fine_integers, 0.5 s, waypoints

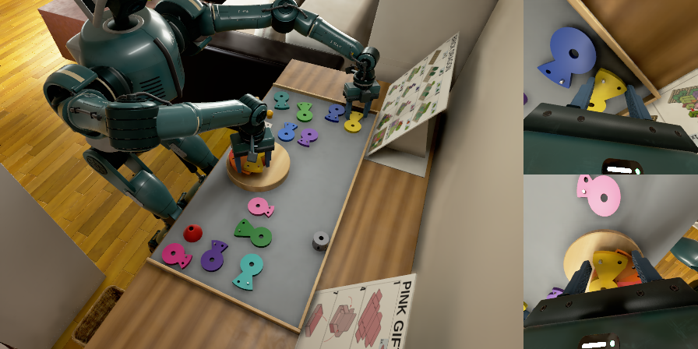R 417 -50 829, -2 2 -100, -77 -64 0, 73. L 619 371 762, 6 -9 -99, 84 55 0, 54. Base. Camera 714 -606 1564, -27 57 -78, 90 43 -1
41724,-5028,82912,-28336,13238,388,7261,61912,37144,76200,14497,26711,-785,5435,0,0,0

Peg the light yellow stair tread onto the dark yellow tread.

43603,-7829,85580,-29490,10509,398,7261,61200,35452,80647,14853,26512,-796,4473,0,3,-3
